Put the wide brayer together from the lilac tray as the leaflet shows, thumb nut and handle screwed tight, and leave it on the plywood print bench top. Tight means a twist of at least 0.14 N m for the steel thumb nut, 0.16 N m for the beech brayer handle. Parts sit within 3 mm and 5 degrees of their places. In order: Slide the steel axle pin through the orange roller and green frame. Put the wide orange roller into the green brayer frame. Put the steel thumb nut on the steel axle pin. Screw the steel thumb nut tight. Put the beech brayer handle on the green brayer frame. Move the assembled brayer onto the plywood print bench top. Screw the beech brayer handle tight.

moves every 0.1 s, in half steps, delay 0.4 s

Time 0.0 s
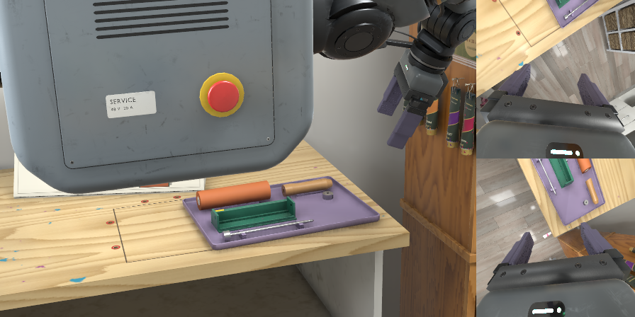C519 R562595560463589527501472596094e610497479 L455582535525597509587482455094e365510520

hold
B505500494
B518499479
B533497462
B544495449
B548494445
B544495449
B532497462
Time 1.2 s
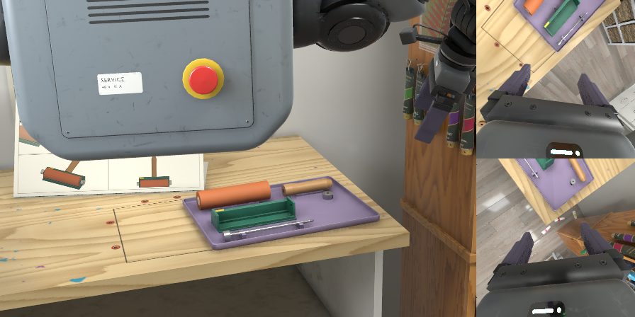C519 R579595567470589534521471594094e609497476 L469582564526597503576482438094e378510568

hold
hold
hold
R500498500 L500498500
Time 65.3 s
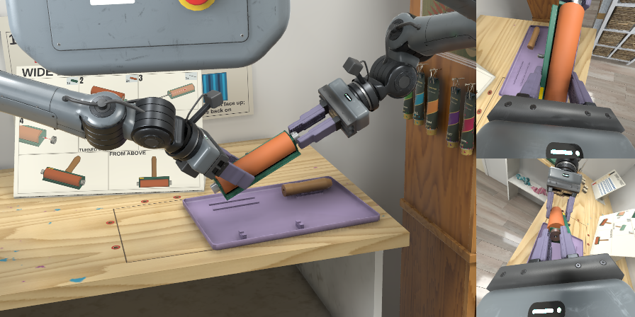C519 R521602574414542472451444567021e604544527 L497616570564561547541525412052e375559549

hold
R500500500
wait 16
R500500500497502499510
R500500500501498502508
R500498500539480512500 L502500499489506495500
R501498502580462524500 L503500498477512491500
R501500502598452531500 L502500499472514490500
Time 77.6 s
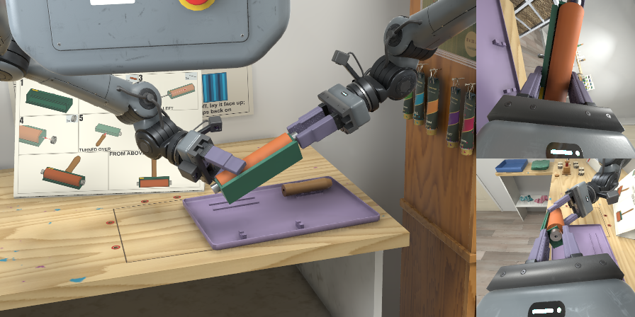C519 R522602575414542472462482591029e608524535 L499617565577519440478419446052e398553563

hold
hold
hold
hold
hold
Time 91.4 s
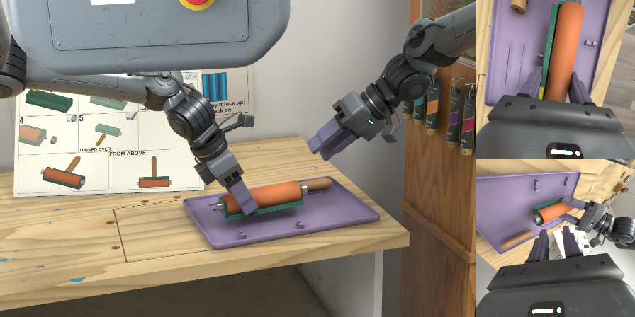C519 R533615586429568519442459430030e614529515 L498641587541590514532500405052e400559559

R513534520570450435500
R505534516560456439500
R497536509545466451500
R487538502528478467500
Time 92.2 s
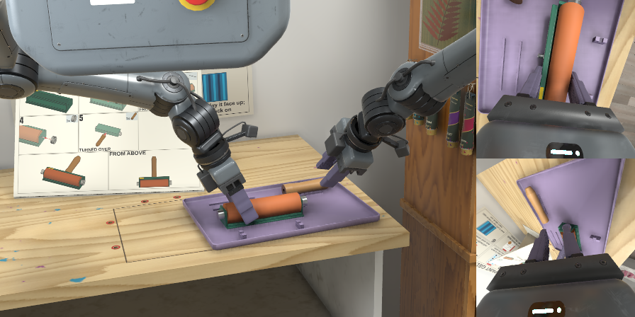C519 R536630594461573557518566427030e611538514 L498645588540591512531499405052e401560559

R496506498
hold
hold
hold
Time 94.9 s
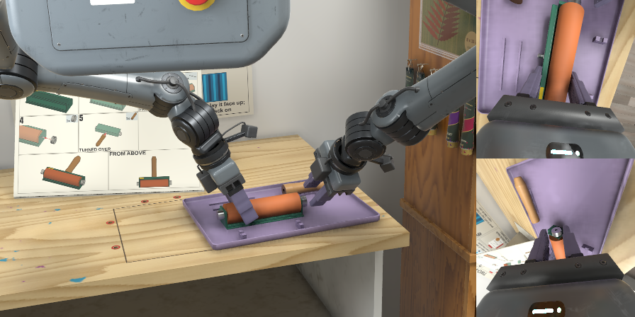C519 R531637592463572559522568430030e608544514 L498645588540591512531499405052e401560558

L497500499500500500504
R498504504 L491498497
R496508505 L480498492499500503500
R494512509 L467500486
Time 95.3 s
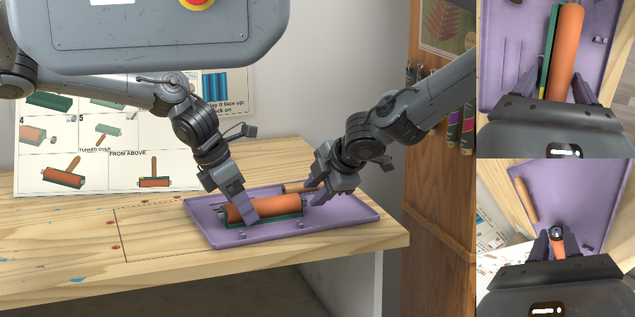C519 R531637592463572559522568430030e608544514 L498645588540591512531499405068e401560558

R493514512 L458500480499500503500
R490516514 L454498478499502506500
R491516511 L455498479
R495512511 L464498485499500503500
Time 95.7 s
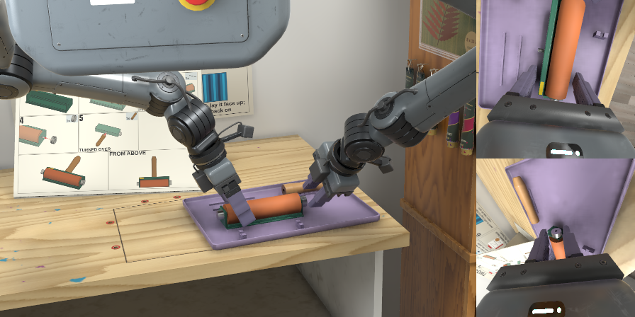C519 R531639593463572559522568430030e607546515 L494644586539591512531499405072e397560558

R494510506 L475500488499500503500
L489500495
hold
hold
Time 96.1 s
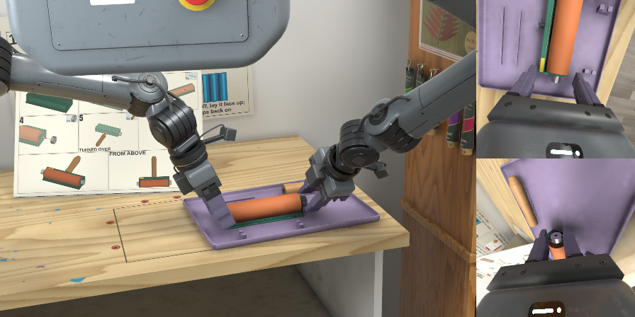C519 R528642596463572559522568430030e605549517 L485644582536592511531500405072e389559556

R501500502500500500484 L500500500500500500460
L500500500500500500460
L500500500500500500460
hold
R499500498 L500500500500500500460
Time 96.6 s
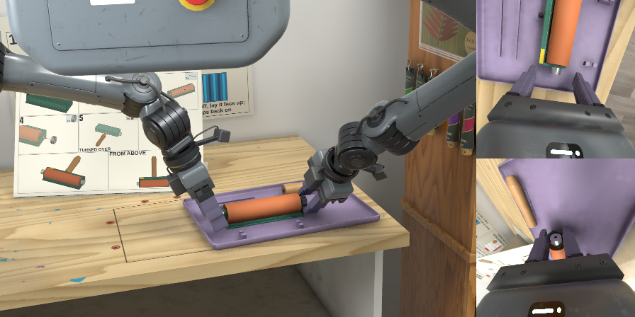C519 R528643596463572559522568430030e605550517 L483644581536593511530500405072e388559556

L500498500500500500460
L500498500500500500469
L500500500
hold
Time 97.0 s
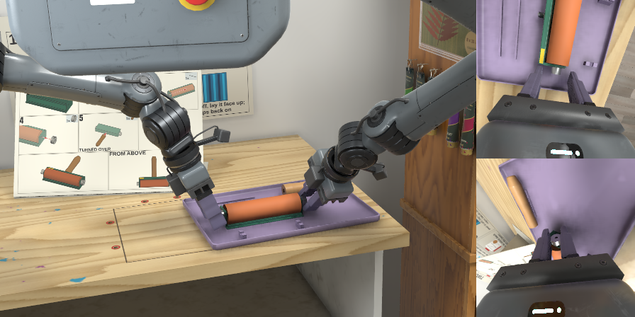C519 R529643597463572559522568430021e605550517 L483644581536593511530500405036e388559556

hold
hold
hold
R499502498485500496500
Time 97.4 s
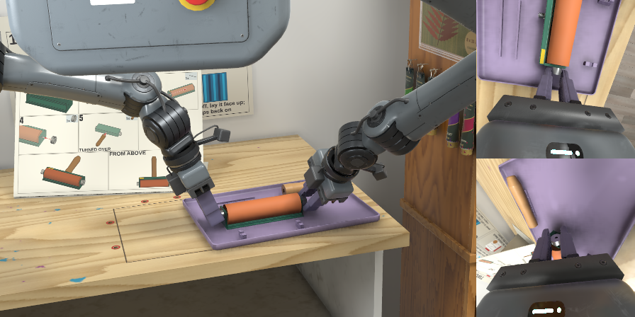C519 R528643597463572559522568430021e605550517 L483644581536593511530500405017e388559556

R499502498467500490500
R499502498462500489500
R501502497463500488500
R499502496463500488500
R499502496461500488500e469504561
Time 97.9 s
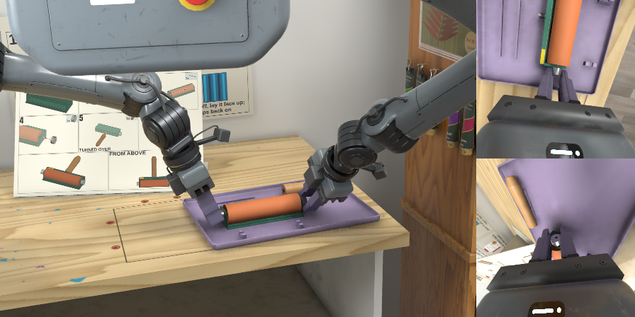C519 R528643597465577553524562425021e604549520 L483644581536593511531500405017e388559556

R502502496461500488500
R502502496461500488500
R502502496461500488500
R501500497463500488500
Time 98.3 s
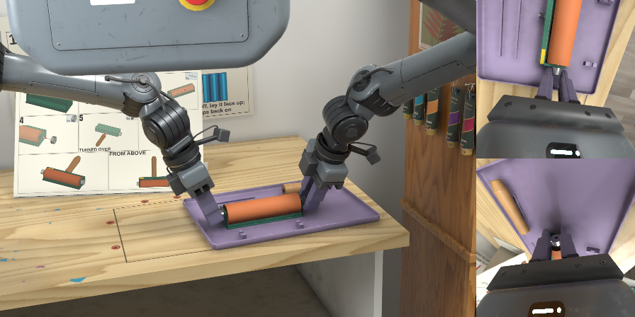C519 R529643596472591530528538412021e599549531 L483644581536593511531500405017e388559556

R501498497478500493500
hold
R501500497497500499504
hold
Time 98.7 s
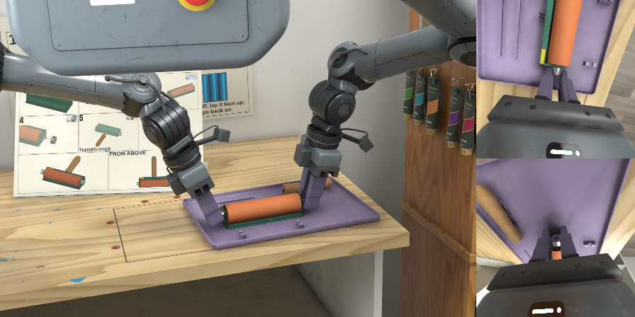C519 R529643596481598503531509405021e588551545 L483644581536593511531500405017e388559556

R500500500500500500500
R500500500
hold
hold
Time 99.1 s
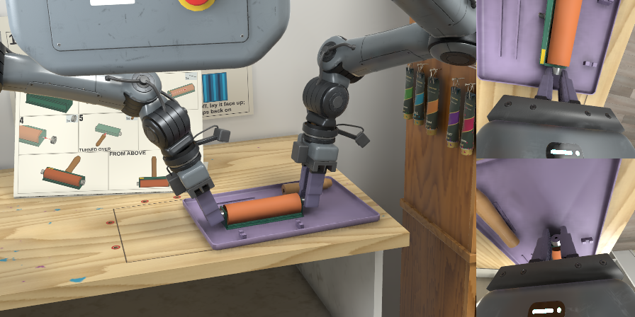C519 R529643595483598496531502405021e587551547 L483644581536593511530500405017e388559556

hold
hold
R500500500485500496500
R500500500473500492500e450492552
R500500500478500493500
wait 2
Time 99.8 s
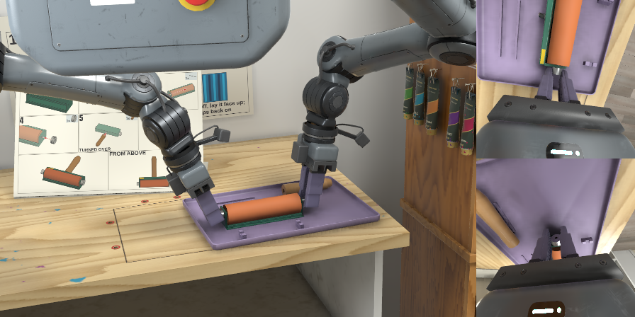C519 R529643595484598492531497405021e585551549 L484644581536593511530500405017e388559556

R501500497
hold
hold
R501500497500500500510 L500502500500500500510
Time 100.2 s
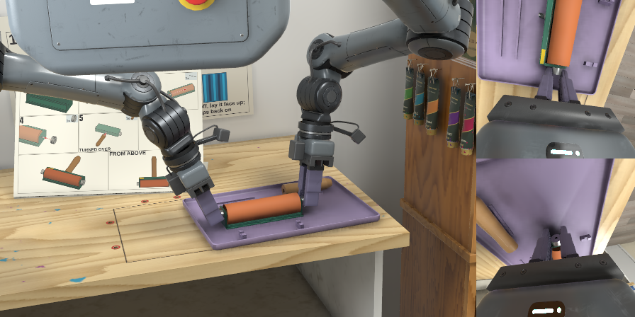C519 R529643595487598484530488405021e580550554 L483644581536593511530500405017e388558556

R501500497500500500508 L500502500500500500509
hold
R500500500
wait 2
R503494501 L500498500500500500540
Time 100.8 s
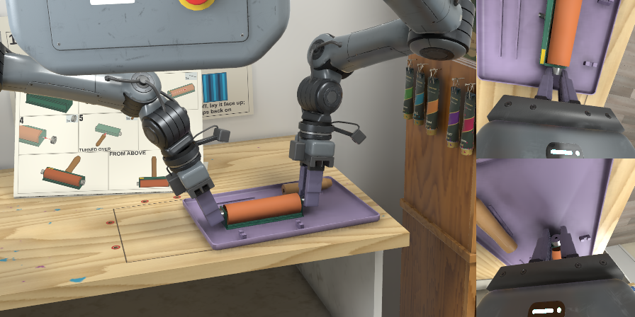C519 R529643595487598484530489405026e580550553 L483644581536593511530500405027e388558556

R508482504e508478512 L502498499500500500540
R511472517501500504511e515462516 L501500502500500500540
R512466533502500513500e519460511 L501500502500500500540
R511470550503500527500e517472503 L500500500500500500540
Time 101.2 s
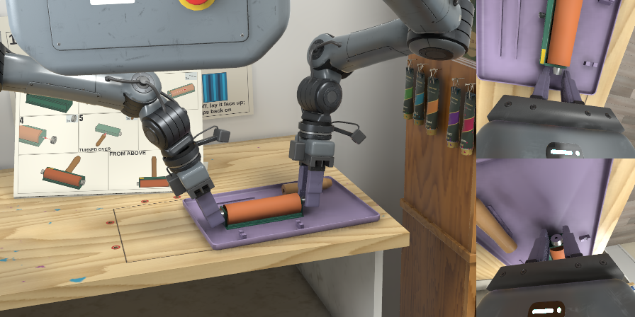C519 R529643595487598483530488405029e580550553 L483644581536593511530500405026e388558556

R506480570506500542500 L500500500500500500527
R502490583508502548500
R502494583508502545500 L500500500
R504498567507500532500
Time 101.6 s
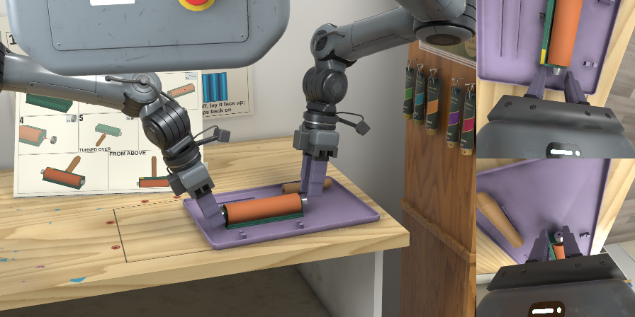C519 R531637600480597484531491405031e584542556 L483644581536593511530500405052e388558556

R505502544504500517500
R504502524
hold
R501502502
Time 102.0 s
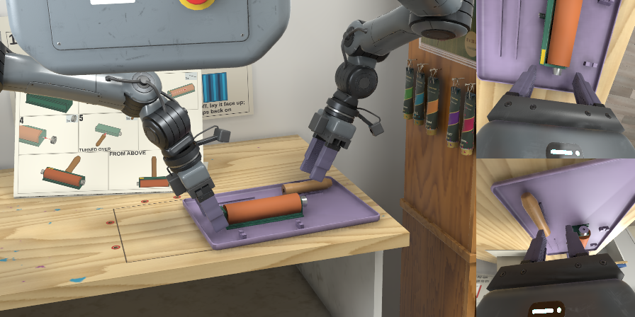C519 R532635617450586489531506405040e577543561 L483644581536593511530500405072e388558556

hold
hold
hold
hold
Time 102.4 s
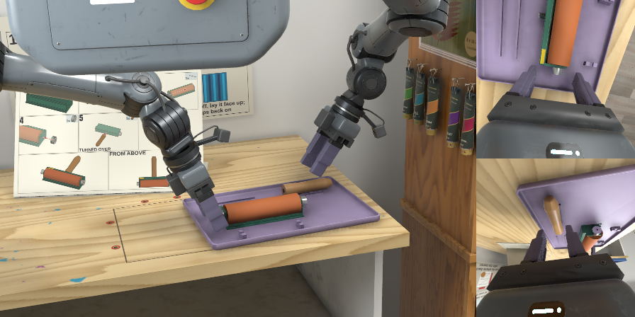C519 R533635622446583490531509405040e573542563 L483644581536593511530500405072e388558556

R501512502500498500500 L516500506502500499500
R501526502500496500500 L534502516501500497500
R499528503 L548504521501500494500
R501526502500498500500 L553504522
R500524500 L551502519502500496500
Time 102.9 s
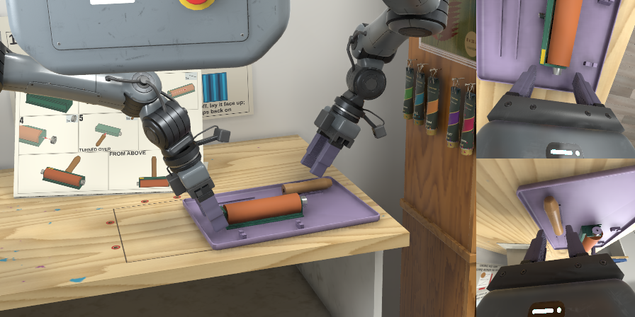C519 R533636622446583490531509405040e572542564 L484644581536593511530500405072e389559556

R501518502 L541500518502500496500
L520502508501500497500
R498502501
L500500500
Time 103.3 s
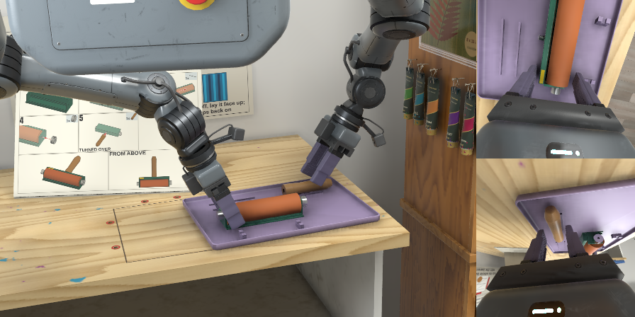C519 R533642622446583489533509406040e563544567 L494645585539591512530500405072e399559558

R500500500500500500460 L500500500500500500460
L500500500500500500460
L500500500500500500460
hold
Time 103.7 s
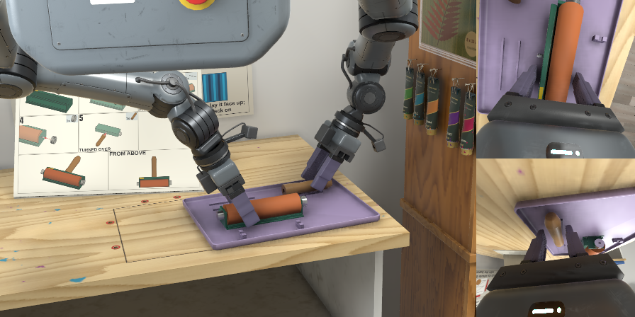C519 R533643622446583489533509406040e561545568 L498645587540591513530500405072e401560558

hold
L500500500500500500460
L500500500500500500460
L500500500500500500460
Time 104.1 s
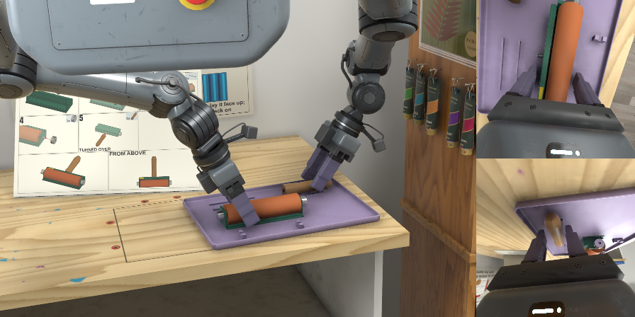C519 R533643622446583489533509406025e561545568 L498645587540591513530500405058e401560558

L500500500500500500460
hold
hold
hold
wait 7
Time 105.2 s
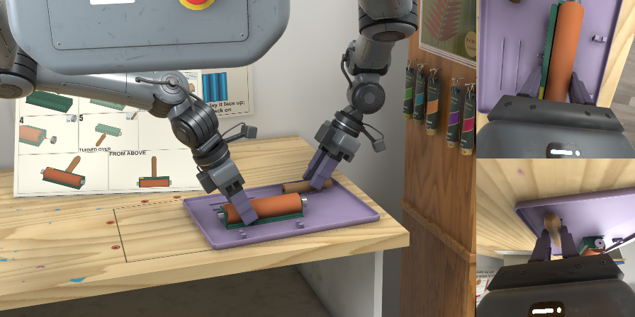C519 R533643622446583489533509406024e561545568 L498645587540591512531499405052e401560558

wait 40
R499492498 L500490500
R498480497 L499480498502502499500
R496462491504498502500 L497462495502508499500
R490450481506496506500 L488452486497516499500
R480450463511494509500e590512433 L477452472493530497500
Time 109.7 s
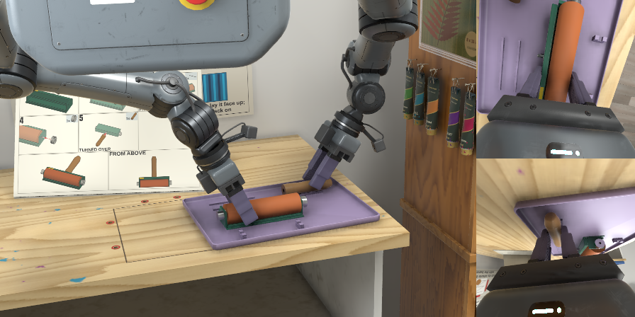C519 R533643622446583489533509406024e563544567 L498645587540591512531499405052e401559559

R469454449519492514500 L466456460492542496500
R460456433524490518500 L458458451490550492500
R454452420530486521500 L454454444490558488500
R450450413533486521500 L449450440489562483500
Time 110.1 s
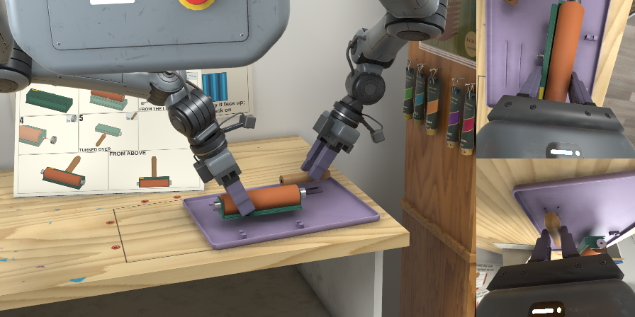C519 R531634619444583491534513407024e580545557 L496637585541591508521499402052e396555561

R445450409533486521500 L446450437490562481500
R446450411535486520500 L446450437490560478500
R449450412537488519500 L448450439488560474500
R448450410537490519500 L449450440488556472500
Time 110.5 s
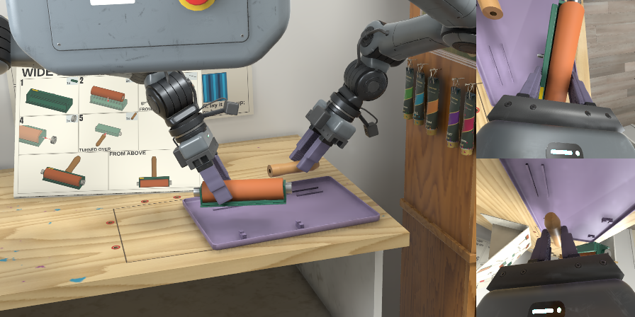C519 R523624604435576502539536415024e598546536 L487627573545588484481492402052e386548563

R448450410535490517500 L448452443489552469500
R449452416533492514500 L456460452491544472500
R453460425529494512500 L470470469494530480500
R458472439523496509500 L483482482495516489500e492484503
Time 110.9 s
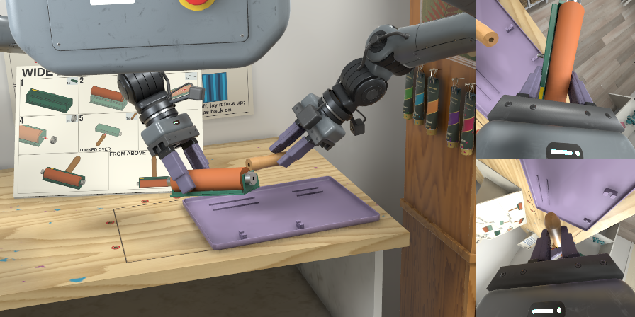C519 R511614584425564514540562432024e609540518 L475616560546577456438492422052e377542562

R460486454513498506500 L493492493497506495500
R470494472
R480498484
R489500491
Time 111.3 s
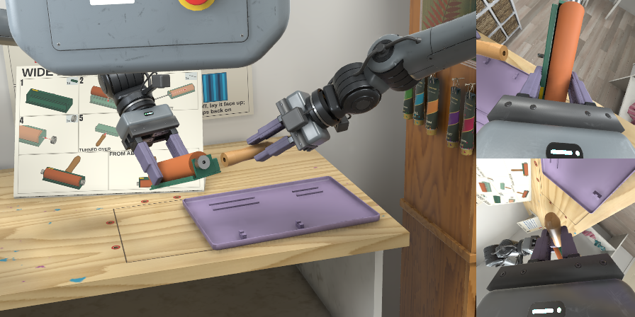C519 R501604566418552524536579451024e613535509 L467609551544567440418502442052e373538562

hold
hold
hold
hold
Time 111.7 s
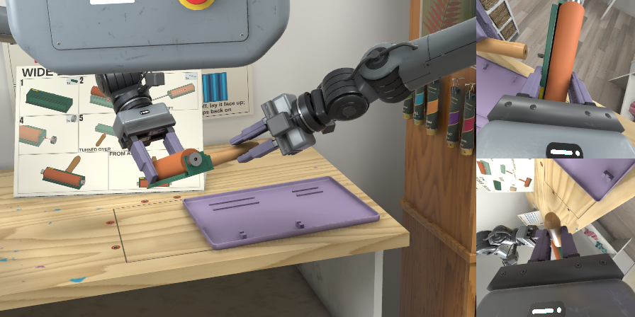C519 R495603561417550526535582454024e612537508 L467609550543566439418502443052e373538562

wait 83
R495502496
R489502491502500499500
R485502488
R486502490
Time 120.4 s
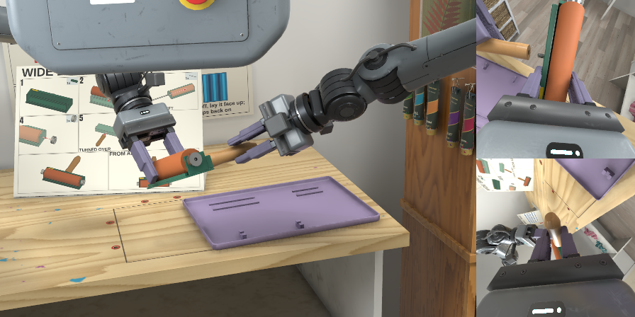C519 R494603560417550526535582454024e612537508 L467609550543566439418502443052e373538562

R487500492
R487500492
R488500493501500502500
R491500494497500499500 L500498500501500502500
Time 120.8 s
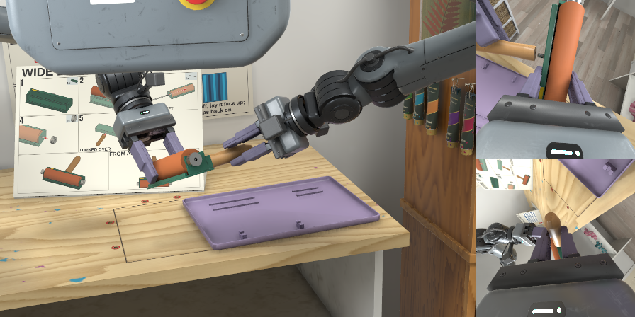C519 R492603558418550526536582455024e612540508 L467609550543566439418502443052e373538562

R495498496487500492500 L498494501518500512500
R496498498475500483500 L499486506537498526500
R496498501470500479500 L498484508545498532500e517448529
R496498501468502478500 L500484507547498531500e536438541
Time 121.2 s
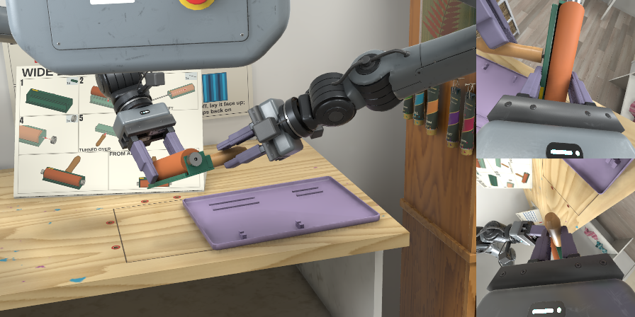C519 R490604557418551526536581454024e611541508 L466609550543567439417502444052e373538562

R496498501468502478500 L501482504547498531500e560430547
R494498499467500479500 L502482503545496532500e587414552
R496498501467500479500 L504482502545496532500e619390553
R497498499471502481500 L504484502543498529500e644390539
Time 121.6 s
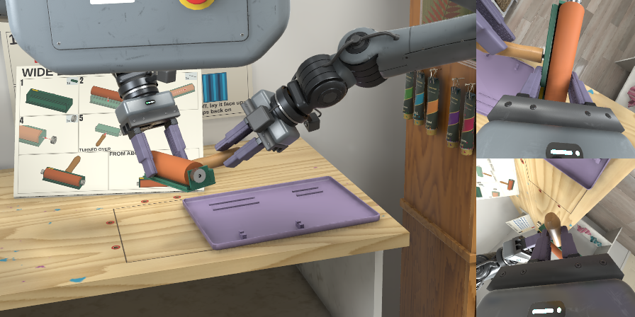C519 R489603557427567514546564438024e608544516 L466606551527590466418503443052e376528568

R496498498482502488500e480508532 L501488502527500518500e598430517
Le535472503
hold
L502498503
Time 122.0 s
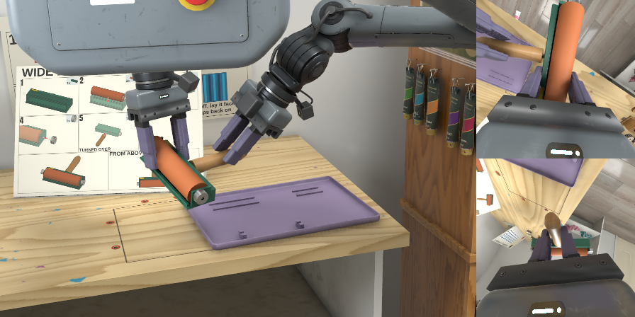C519 R489603557439579498554540425024e600548530 L466603551504600500418503443052e401507578

hold
hold
hold
hold
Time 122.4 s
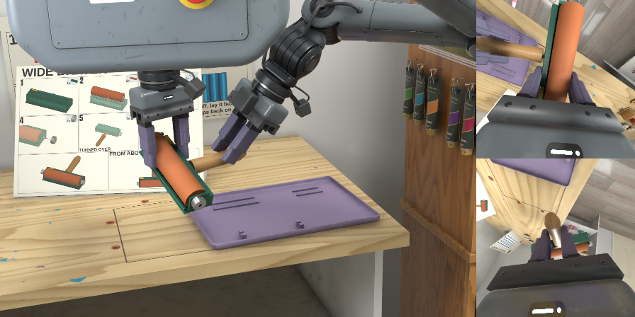C519 R489603557440580496554536424024e599549532 L466602550501600503418503443052e405504578

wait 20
R499500498500498500517
hold
hold
hold
hold
hold
R500500500496498505500 L500498500499500498500
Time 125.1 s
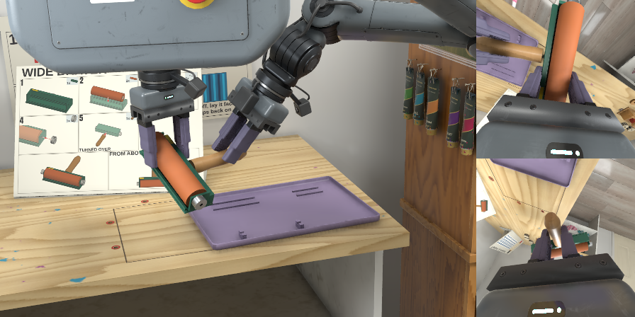C519 R489603557440580496554537424032e599549532 L466602551501600503418503443052e405504578

R500502500484490520500 L500502500491500494500
R501502502474482537500 L501504502483500489500
R502502503465478549500 L499502503481500486500
R502500503462474559500 L498502501481500486500
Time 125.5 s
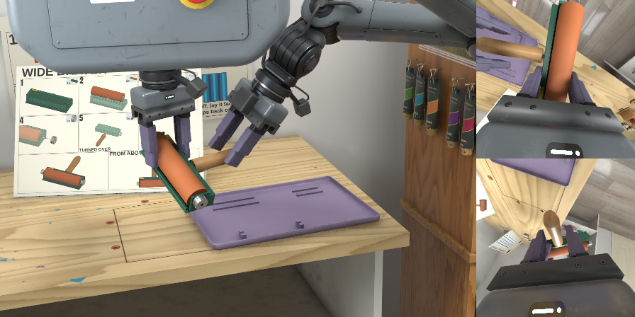C519 R489603557439579494554536424041e599549532 L466602551501600503418503443052e405504578

R501500502470470563500 L498504501481500486500
R499500503485468568500 L499504503481502486500
R499500503510468570500 L500504500481502486500
R499500503537472571500 L500504500481500486500
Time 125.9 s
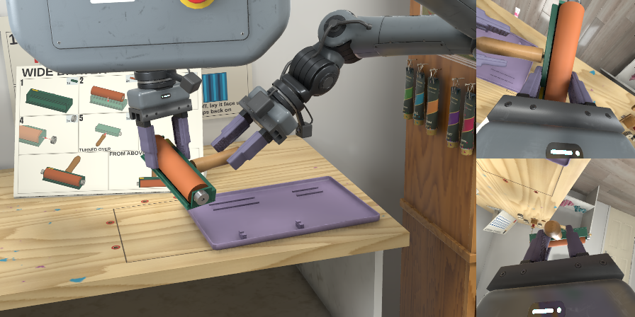C519 R489604557420549466554537424041e598551530 L466603551510599490418502443052e394507577

R501500502561478567500e470486553 L500504500481500486500
R501500502578486564495 L501502502481500486500
R503500501590492563500 L503502501480500487500
R502500499593494565500 L500504500480500487500
